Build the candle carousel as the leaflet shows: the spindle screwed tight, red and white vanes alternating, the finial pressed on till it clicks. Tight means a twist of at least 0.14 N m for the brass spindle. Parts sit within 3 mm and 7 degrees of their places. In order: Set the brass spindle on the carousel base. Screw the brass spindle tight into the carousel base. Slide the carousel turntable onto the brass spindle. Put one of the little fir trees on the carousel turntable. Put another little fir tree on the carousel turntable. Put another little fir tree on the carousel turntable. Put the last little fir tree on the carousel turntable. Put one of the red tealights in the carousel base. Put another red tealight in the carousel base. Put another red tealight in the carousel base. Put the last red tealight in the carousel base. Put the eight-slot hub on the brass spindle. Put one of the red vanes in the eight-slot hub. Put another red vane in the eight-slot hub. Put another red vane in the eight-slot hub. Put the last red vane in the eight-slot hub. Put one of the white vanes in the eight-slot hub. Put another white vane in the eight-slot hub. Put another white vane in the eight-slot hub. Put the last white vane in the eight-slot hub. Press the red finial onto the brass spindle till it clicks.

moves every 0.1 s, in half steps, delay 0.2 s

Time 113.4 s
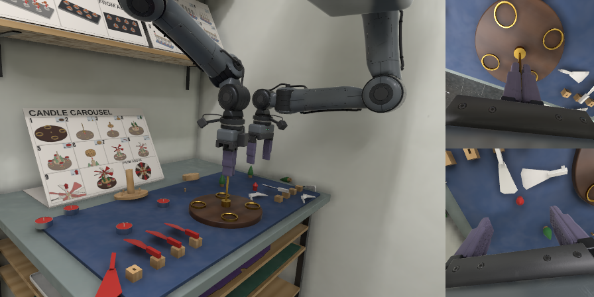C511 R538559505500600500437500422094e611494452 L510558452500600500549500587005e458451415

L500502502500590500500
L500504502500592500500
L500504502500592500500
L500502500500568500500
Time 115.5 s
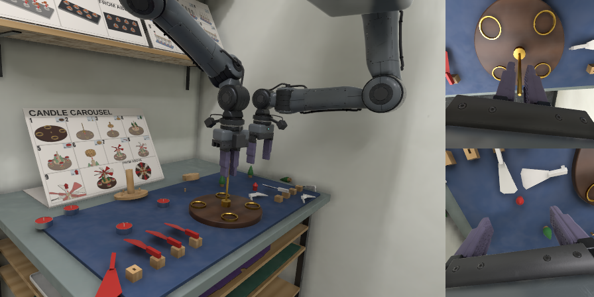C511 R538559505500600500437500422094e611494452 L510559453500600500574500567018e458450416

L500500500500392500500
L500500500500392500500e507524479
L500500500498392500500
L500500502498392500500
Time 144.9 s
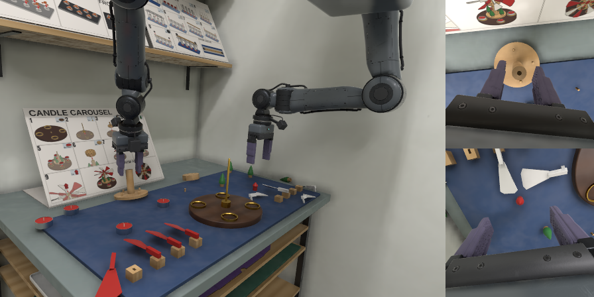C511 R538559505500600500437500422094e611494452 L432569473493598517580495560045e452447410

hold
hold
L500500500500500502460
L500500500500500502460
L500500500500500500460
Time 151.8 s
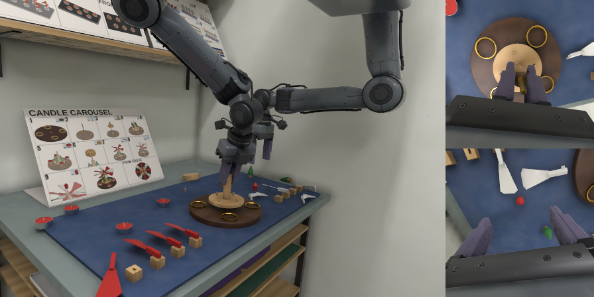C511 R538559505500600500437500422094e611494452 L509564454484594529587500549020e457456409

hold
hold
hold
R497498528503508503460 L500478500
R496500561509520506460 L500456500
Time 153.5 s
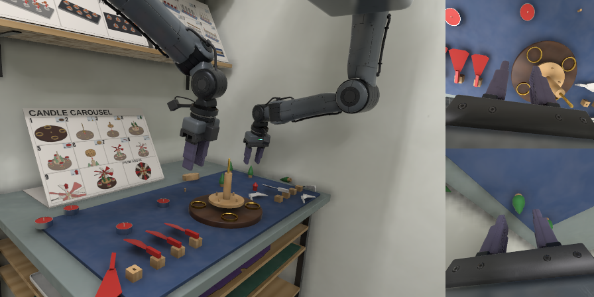C511 R536570547490597524409500459042e599496467 L483551436486598514550494586040e442448384

R500500500 L409544435494446484500e496492429
L408544437494446484500
L417550443493452486500
L433556453494460490500
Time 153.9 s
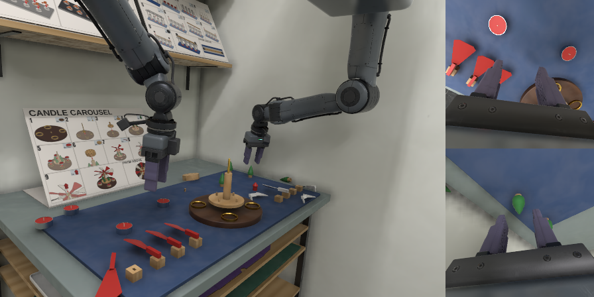C511 R536570547490597524409500459042e600496467 L462561421494600504510496599055e440446366

L460556470497474495500
L482550488500488498500
L495530497
L498510500500500500500
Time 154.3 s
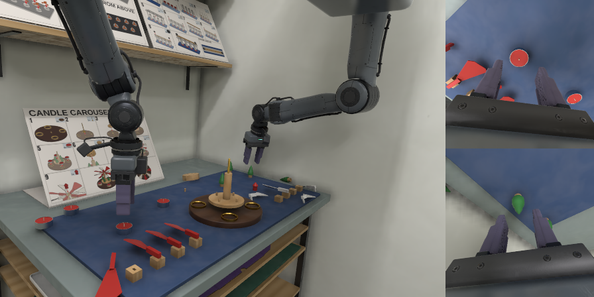C511 R536570547490597524409500459042e600496467 L449573412500600500484500599055e441449360

L498500500
hold
R500504500
R500518500
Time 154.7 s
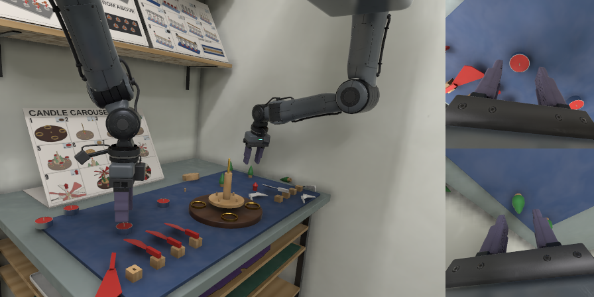C511 R536570547490597524409500459042e600496467 L449575412500600500483500599055e442451361

R500536502
R500544502
R500542500500500502500
R500534498
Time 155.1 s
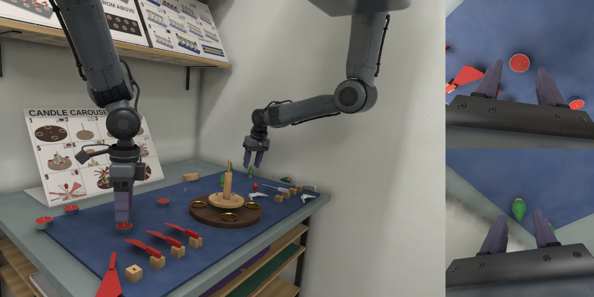C511 R536575547490597524409500459042e599496468 L449575412500600500483500599055e442451361

R500526500
R500512502
hold
R502500499
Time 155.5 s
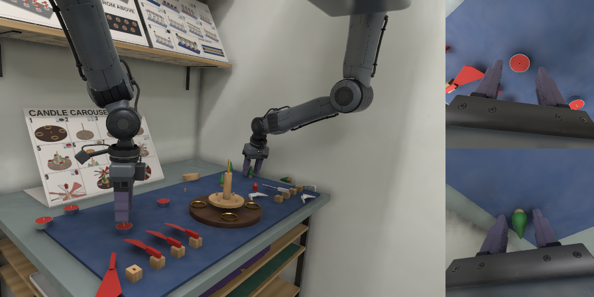C511 R536583547489597523409500459042e596496469 L449575412500600500483500599055e442451361

R502502499500500500460
R500500500500500500460
R500500500500500500460
R500500500500500500463
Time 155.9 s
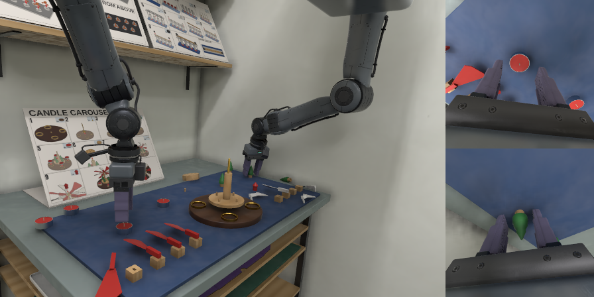C511 R536583547489597524409500459042e596496469 L449575412500600500483500599055e442451361

R500500500
hold
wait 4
R500482500
R498466493
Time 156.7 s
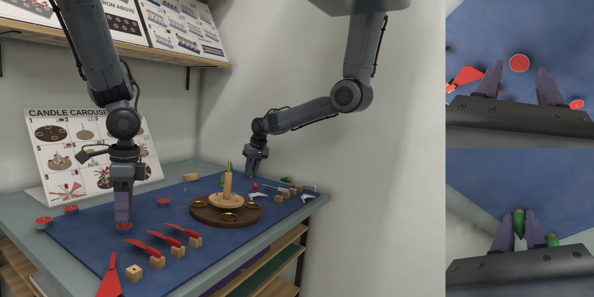C511 R536583547489597523409500459022e596496469 L449575412500600500483500599055e442451361

R493460461500492500500
R487462427500484500500
R483466401500480500500
R479466392500476500500
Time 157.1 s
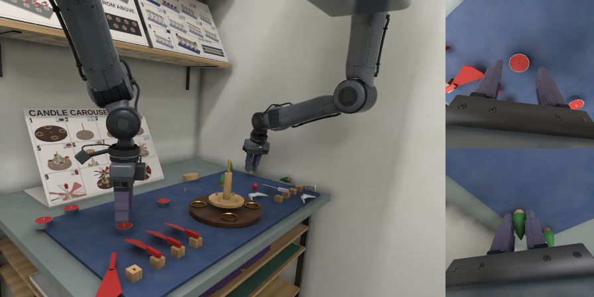C511 R535577544488597523410500457022e599496466 L449575413500600500483500599055e442451361

R478464388500474500500
R478466388500476500500
R478466386498476500500
R478466386498476500500
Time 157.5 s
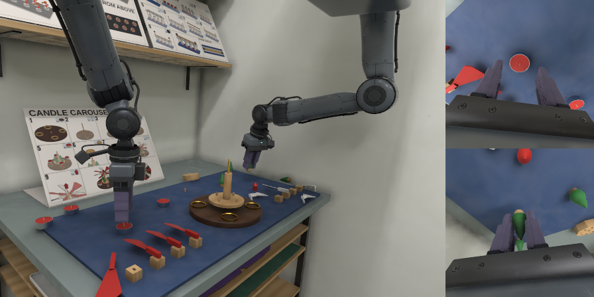C511 R531569520485596521419500442022e611495457 L449575412500600500483500599055e442451361

R478466388500476500500
R478464388500476500500
R475464389500476500500
R476466387498476500500
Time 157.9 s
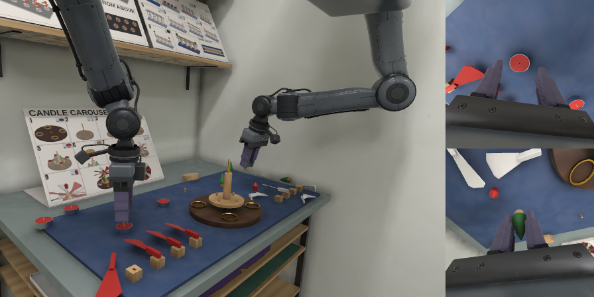C511 R526561495481596518431500428022e621492462 L449575412500600500483500599055e442451361

R478468386498474500500
R478472386498474500500
R480494396500478500500
R479518407500480500500 L500500500
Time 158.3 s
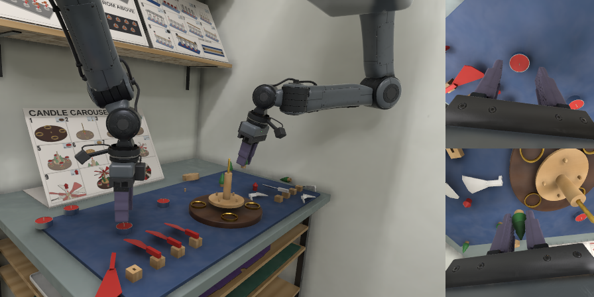C511 R521553470478596514446500416022e618492479 L449575412500600500483500599055e442451361

R484546430498484500500
R490566456498490500500
R497566479
R499552496
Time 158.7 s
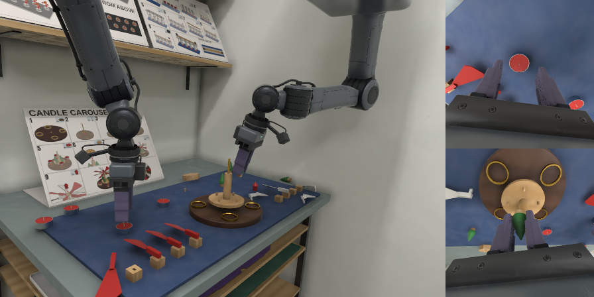C511 R517557450477597511459500409022e608494481 L449575412500600500483500599055e442451361

R500530502
hold
hold
hold
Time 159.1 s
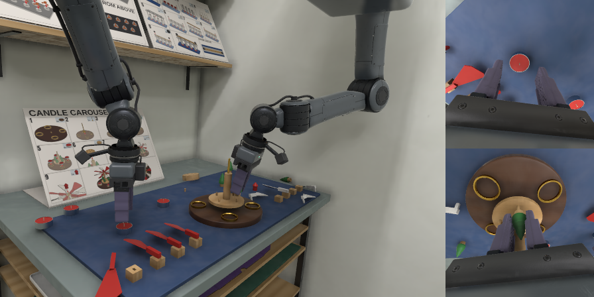C511 R516568447476597510461500408022e610495472 L449575412500600500483500599055e442451361

R500502502
R500506502
R501508502501500502500
R501508502
R500508502500500500500
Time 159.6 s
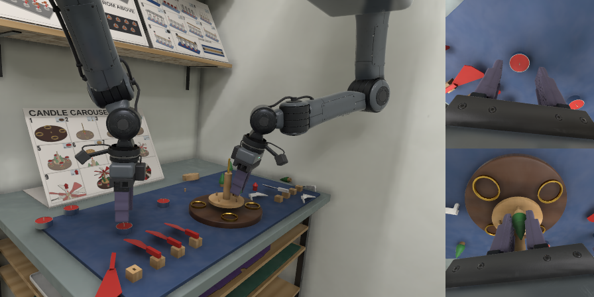C511 R516569447476597510461500408022e610495472 L449575412500600500483500599055e442451361

R498508500
R500510498
R500510498500504500500e496500501
R498508500500506500500
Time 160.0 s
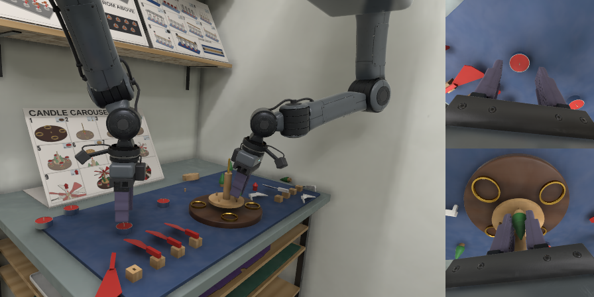C511 R516571448475596510461500408022e610495471 L449575412500600500483500599055e442451361

R498508500500506500500
R500506498
hold
hold
